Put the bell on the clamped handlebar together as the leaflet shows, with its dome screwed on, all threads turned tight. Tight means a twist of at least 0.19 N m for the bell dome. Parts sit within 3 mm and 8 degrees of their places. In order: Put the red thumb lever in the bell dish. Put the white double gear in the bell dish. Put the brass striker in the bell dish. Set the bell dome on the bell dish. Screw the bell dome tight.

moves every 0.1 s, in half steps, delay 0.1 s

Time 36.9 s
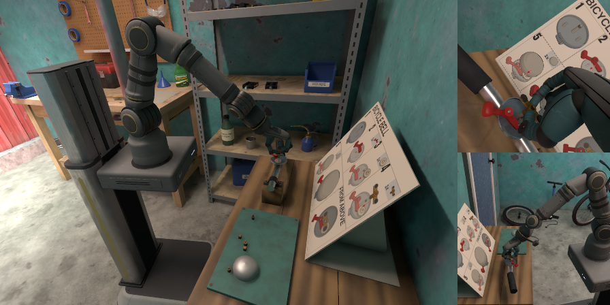C530 R538599414508600500599492492002t514528590i516546592m506538553e447506425

R502512499
R500512500t502505498
R502512499
R502512499
R502510499
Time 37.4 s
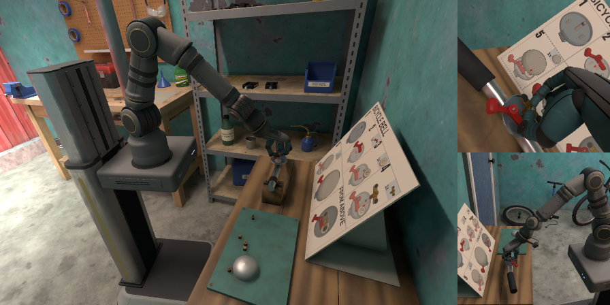C530 R538602414508600500599492492002t515527590i516546592m506538553e448507423

R500508500
hold
hold
hold
R500502500500494500500
R502500499500488500500
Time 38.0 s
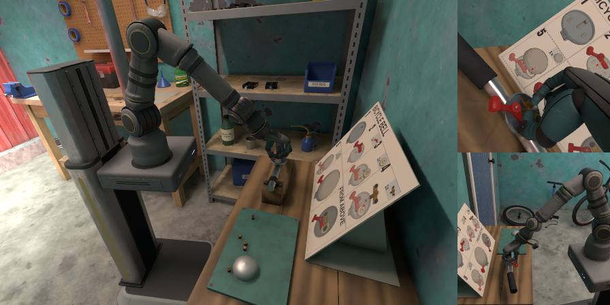C530 R538603414509600500599491492002t515527590i516546592m506538553e448508422

hold
hold
hold
hold
R500500500t501505498i501496498
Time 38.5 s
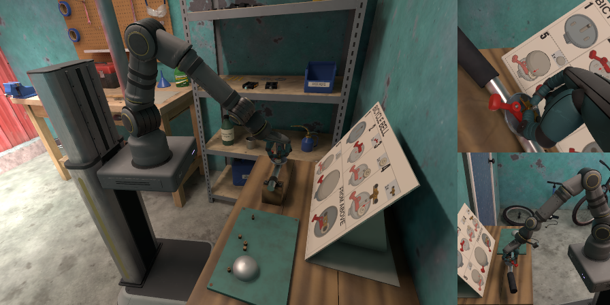C530 R538603414509600501600491497002t516527590i516546592m506538553e448508419

Rt500502499i500499499
R500498500t500499500i500501500
Rt500498500
Rt500498500i500502500
Rt500497500i500502500
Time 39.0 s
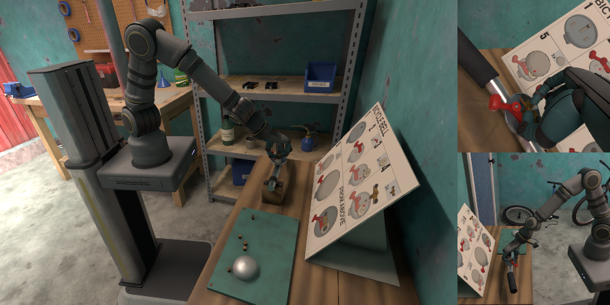C530 R538603414509600501600491497004t515526590i516547592m506538553e448508419

Rt500495501i499506500m500500501
Rt500498500i499506500m500499505
Rt500501500
Rt499503500m500500505
Rt499502500i499501500m500500505
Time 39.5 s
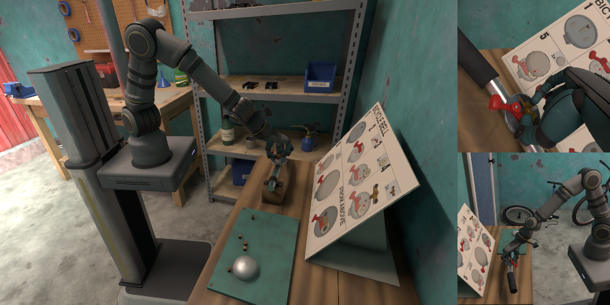C530 R538603414509600501600491497011t515522591i515554592m506537556e448508420

hold
Rm500499503
hold
R500496500
R500482500
R501468497m500500501
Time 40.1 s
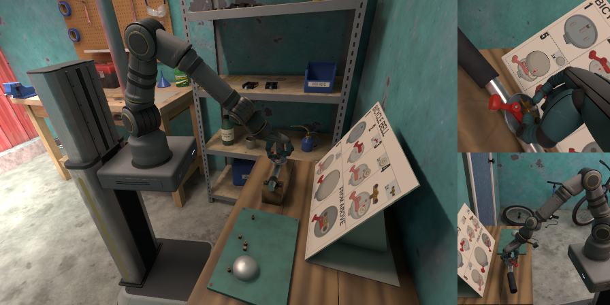C530 R538603414509600501600491497009t514524591i514555592m506536562e448508420

R499452492
R495446485499498503500
R490452472
R487462464500500504500
R491478469500500504500
